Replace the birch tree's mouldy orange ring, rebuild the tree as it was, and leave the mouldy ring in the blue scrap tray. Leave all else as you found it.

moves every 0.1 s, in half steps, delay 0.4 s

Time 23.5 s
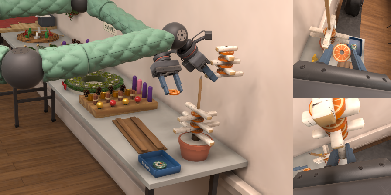C521 R563631647568571521530500405020e415603571 L537658691533571437412500453050e426593810

L522458497
L512472497
L504484496
hold
hold
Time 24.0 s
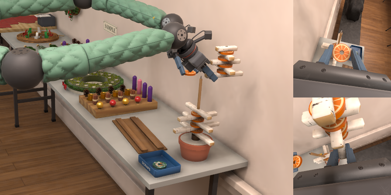C521 R563631647568571521530500405020e415603571 L549639691533571438412500453050e429588803

hold
L503496488
L510498477
L517498457
L524498445
L521500449
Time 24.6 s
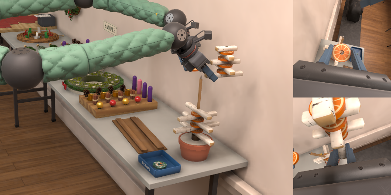C521 R563631647568571521530500405020e415603571 L550637690533571438412500453050e430588801

L514506463
L505512482
L500516496
L498522500
L496530498e514528469
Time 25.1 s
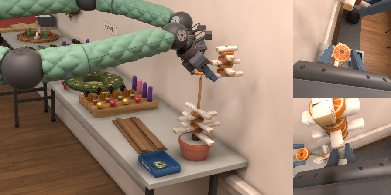C521 R563632647568571521530500405020e415603571 L556638679533571438412500453050e435590789

L496550498
L498568498
L498580498
L496582500
L496572500
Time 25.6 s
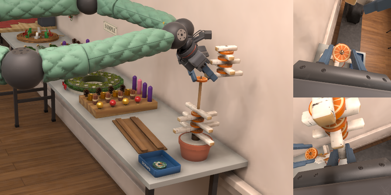C521 R563631647568571521530500405020e415604571 L557646678533571438412500453050e436593788

L496556500
L496534498
L496520498
L496506498
hold
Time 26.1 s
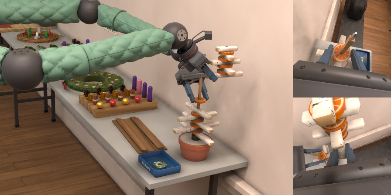C521 R563631647568571521530500405020e415603571 L557668678533571438412500453050e437605787

L498496500
hold
hold
hold
L496496498502500500511
hold
